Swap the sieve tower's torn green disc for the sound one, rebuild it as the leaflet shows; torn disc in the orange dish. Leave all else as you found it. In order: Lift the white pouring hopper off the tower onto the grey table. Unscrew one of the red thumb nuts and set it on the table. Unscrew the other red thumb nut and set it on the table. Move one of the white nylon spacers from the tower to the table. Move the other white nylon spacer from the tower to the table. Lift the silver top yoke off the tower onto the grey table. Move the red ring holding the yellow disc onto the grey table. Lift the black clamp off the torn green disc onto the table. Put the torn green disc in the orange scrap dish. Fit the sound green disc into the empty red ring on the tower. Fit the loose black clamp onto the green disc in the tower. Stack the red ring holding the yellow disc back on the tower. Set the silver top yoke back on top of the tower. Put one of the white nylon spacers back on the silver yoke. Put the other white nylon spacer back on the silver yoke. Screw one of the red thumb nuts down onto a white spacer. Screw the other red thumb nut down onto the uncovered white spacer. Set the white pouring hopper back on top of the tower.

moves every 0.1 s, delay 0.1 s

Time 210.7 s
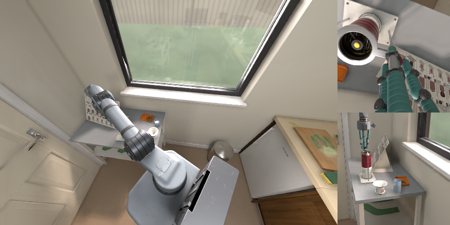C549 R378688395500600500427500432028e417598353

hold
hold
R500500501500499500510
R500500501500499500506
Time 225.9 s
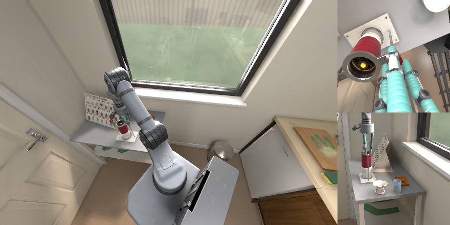C549 R415687389500600500600500507028e442571357

R501500501499555500500
R501500501500556500500
R501500501500556500500
R501500501499554500500
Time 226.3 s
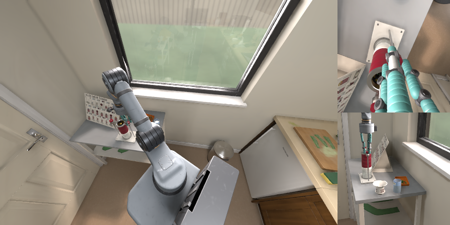C549 R415687389500600500564500423028e440570356

R501500501500554500500
R501500501500555500500
R501500501499556500500
R501500501500555500500
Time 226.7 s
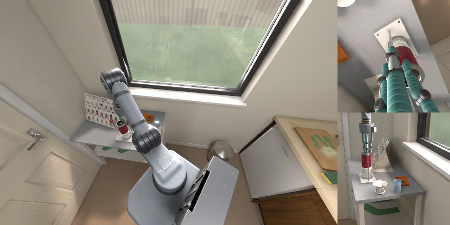C549 R415687389500600500497500400028e439570355

R501500501500550500500
R501500501499531500500
R501500501500511500500
hold
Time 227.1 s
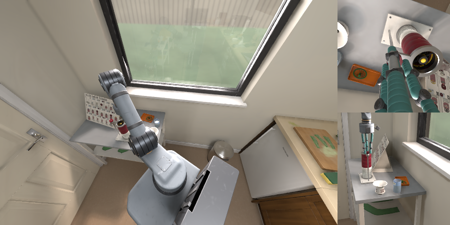C549 R416687389500600500434500425028e438571354

hold
R501500501500476500510
R501500501500453500509
R501500501500445500500
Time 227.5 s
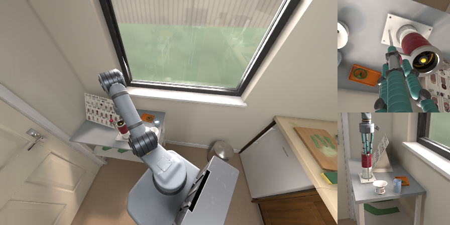C549 R416687389500600500443500418028e438571354

R500500500500445500500
R499500499500445500500
R499500499500444500500
R500500500500444501500
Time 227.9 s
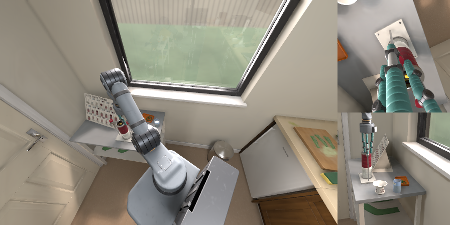C549 R416687389500600500522500403037e439570355

R500500500499445501500
R500500500500446500500
R500500500500445500500
R500500499500445500500
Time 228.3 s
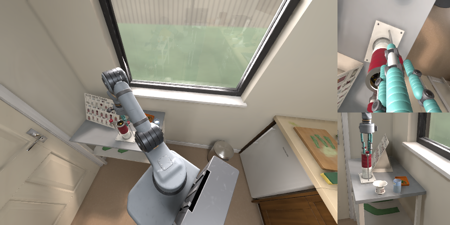C549 R415687389500600500588500452037e440570356

R500500500500446500500
R500500500500446500500e507502503
R500500500499444500500
R500500500499444501500
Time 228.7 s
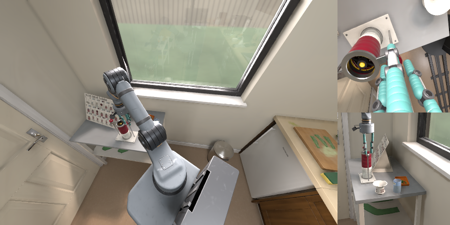C549 R416687389500600501595499532037e442571357

R499500500500445501500
R499500500500445500500
R500500500500445500500
R501500500500446500500
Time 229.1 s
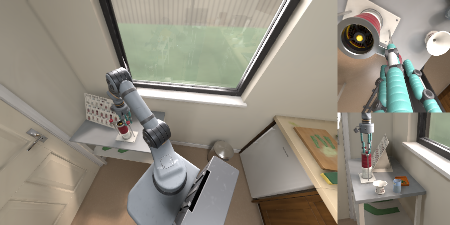C549 R415687389500600500529500596037e444572358

R501500500500445500500
R500500500500445500500
R499500500500445500500
R499500500500445500500
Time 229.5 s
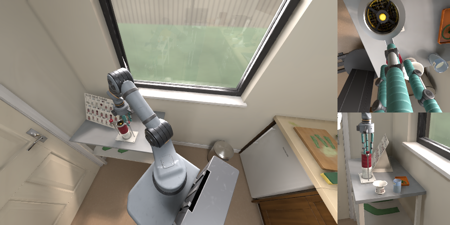C549 R415687389500600500458500591037e445572358

R500500500500445500500
R501500500500445500500
R500500500500452500485
R500500500500492500500
